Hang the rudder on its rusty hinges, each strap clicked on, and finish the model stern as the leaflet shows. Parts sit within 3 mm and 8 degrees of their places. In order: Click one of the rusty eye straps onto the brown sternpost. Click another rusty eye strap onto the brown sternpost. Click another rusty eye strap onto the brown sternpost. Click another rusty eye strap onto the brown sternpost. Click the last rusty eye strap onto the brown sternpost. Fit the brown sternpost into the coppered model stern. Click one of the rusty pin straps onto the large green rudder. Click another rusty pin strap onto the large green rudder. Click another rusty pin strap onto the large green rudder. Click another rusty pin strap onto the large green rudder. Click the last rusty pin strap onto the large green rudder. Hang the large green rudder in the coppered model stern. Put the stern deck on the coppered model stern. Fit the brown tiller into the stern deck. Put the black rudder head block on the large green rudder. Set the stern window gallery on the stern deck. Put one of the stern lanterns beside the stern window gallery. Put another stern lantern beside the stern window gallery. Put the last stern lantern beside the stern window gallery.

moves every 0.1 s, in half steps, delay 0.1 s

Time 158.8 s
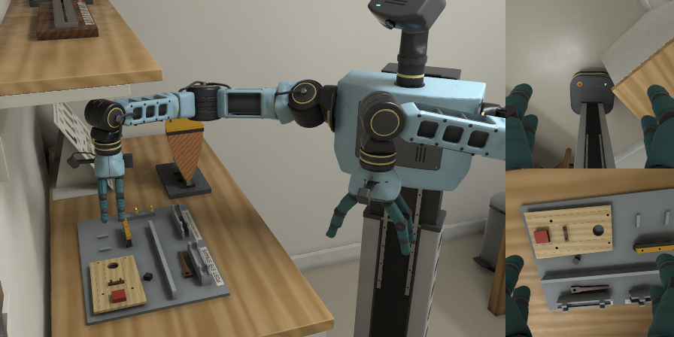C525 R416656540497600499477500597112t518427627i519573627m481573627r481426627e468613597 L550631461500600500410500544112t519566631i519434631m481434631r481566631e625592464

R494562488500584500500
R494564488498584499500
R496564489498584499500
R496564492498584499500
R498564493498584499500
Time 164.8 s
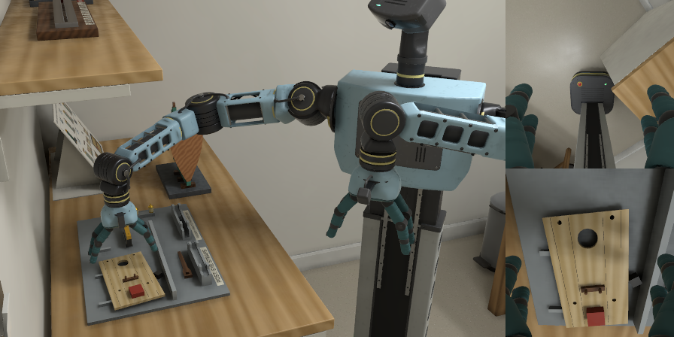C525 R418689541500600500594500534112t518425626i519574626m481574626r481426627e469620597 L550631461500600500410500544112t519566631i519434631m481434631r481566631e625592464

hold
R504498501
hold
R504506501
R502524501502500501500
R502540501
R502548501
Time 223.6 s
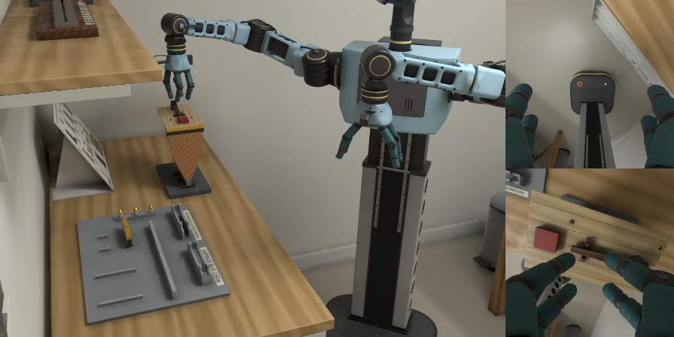C525 R441632679501600497443503582028t519478631i519522631m481522631r481478631e505593716 L566630548500600500410500543112t519566631i519434631m481434631r481566631e641591550

B546506477
B551506474
B555507472
B557508471
B558508471
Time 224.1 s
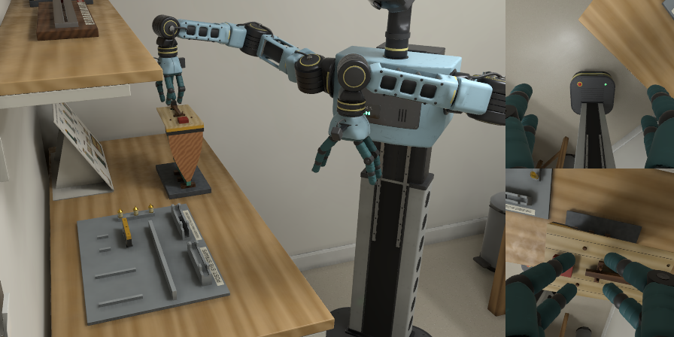C525 R435632669500600497450503587028t519478631i519522631m481522631r481478631e502593702 L548631527500600500414500551112t519566631i519434631m481434631r481566631e623591524

B555507472
B551506475
B545506478
B538505481
B529504485
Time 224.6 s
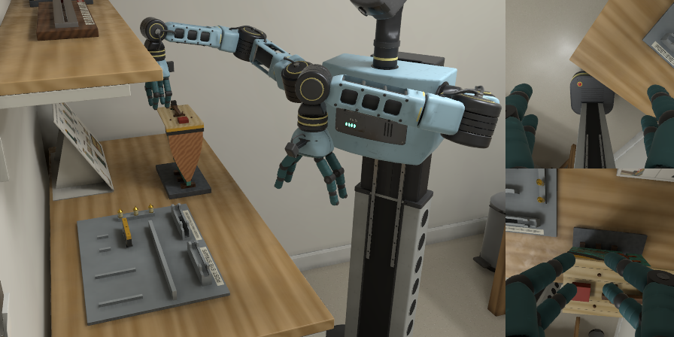C525 R427632659500600497459503591028t519478631i519522631m481522631r481478631e498593685 L526631507500600500419500559112t519566631i519434631m481434631r481566631e601591497

B520503490
B509502495
hold
hold
hold
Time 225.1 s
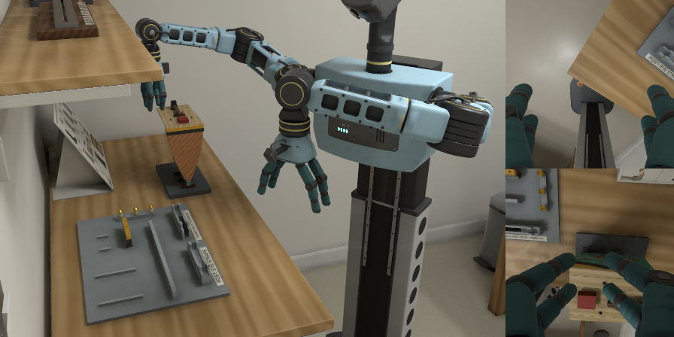C525 R425632656500600497462503592028t519478631i519522631m481522631r481478631e497593680 L519631501500600500421500562112t519566631i519434631m481434631r481566631e593591489

hold
hold
hold
hold
hold
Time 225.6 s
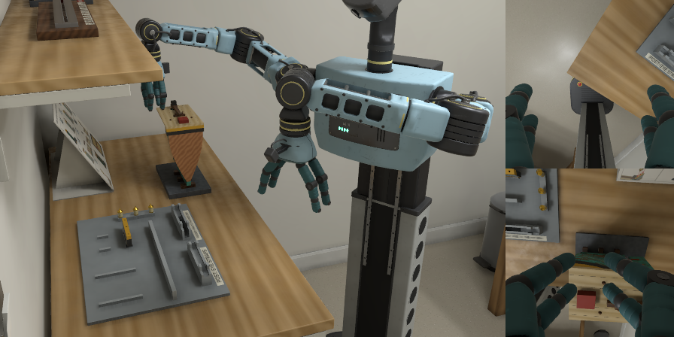C525 R424632656500600497462503592028t519478631i519522631m481522631r481478631e496593680 L519631501500600500421500562112t519566631i519434631m481434631r481566631e593591489

hold
hold
hold
R500502487500494500500t500501500i500497499m500498500r500502500
R498504473500484500500t500506498i500488496m500489497r500511497
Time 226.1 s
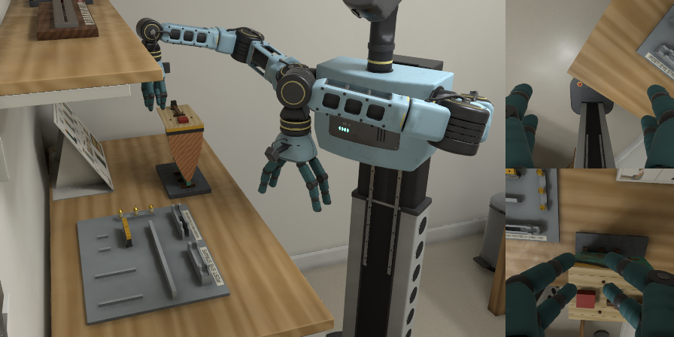C525 R425632657500600497462503592028t519478631i519522631m481522631r481478631e496593680 L519631501500600500421500562112t519566631i519434631m481434631r481566631e593591489

R492512448500472500500t500503500i500494499m500495499r500505499
R488520427502464501500t500508498i500487496m500487496r500513496
R485532412502458501500t500498502i500505502m500504502r500496502
R484540406502454501500t500497501i500506502m500505502r500495502
R484546406500452500500
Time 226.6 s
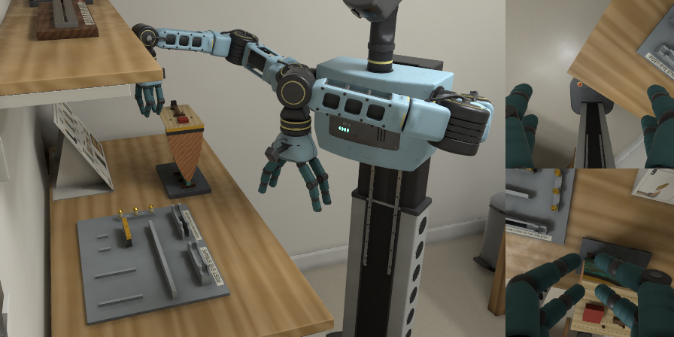C525 R423634648500600498448502585012t519484630i519513629m481513629r481487629e491595677 L519631501500600500421500562112t519566631i519434631m481434631r481566631e593591489

R484552409500452500500
R485556412499452502500
R486560413499452502500
R488564415499452502500
R490566416499452502500
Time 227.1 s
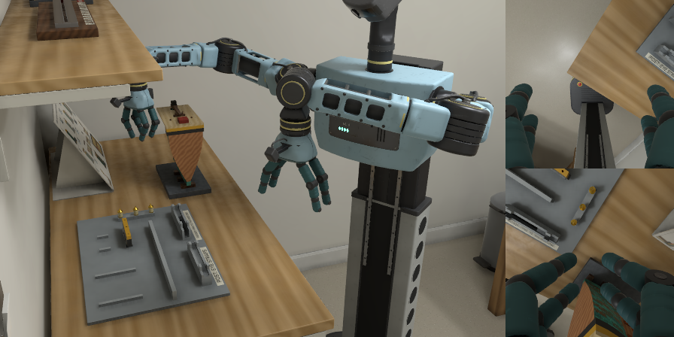C525 R418645628501600499422502562024t519480631i519520631m481520631r481480631e481599670 L519631501500600500421500562112t519566631i519434631m481434631r481566631e593591489

R492568415499452502500
R494568417500452503500
R497566416500452503500
R500566416500452503500
R501566417499452502500
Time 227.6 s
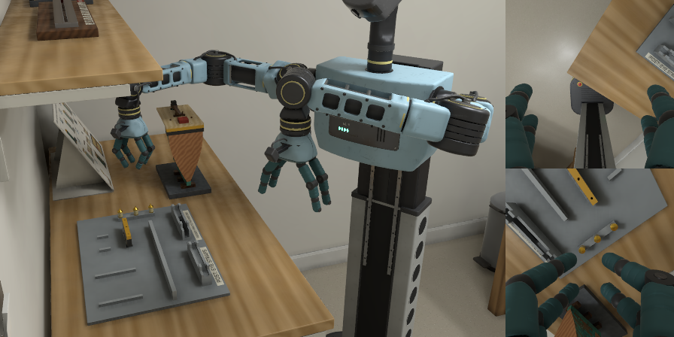C525 R415661609501600500404501528024t519480631i519520631m481520631r481480631e472607660 L519631501500600500421500562112t519566631i519434631m481434631r481566631e593591489

R501566417499450502500
R497568419499452502500
R496570421500452503500
R491572427500454503500
R489570436500456503500
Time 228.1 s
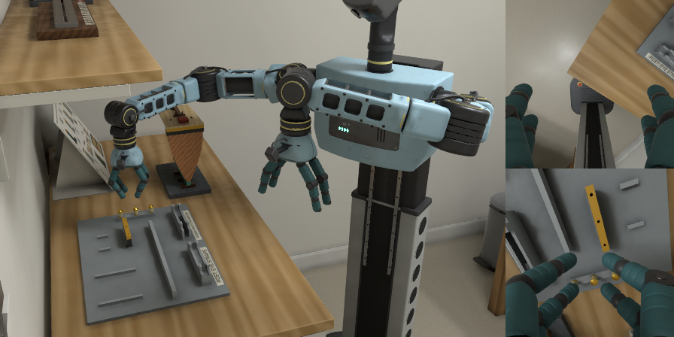C525 R414676592501600500400501493024t519480631i519520631m481520631r481480631e466616648 L519631501500600500421500562112t519566631i519434631m481434631r481566631e593591489

R488556450499464502500e489526443
R490542467499474502500
R494522482
R498508493500494503500
hold
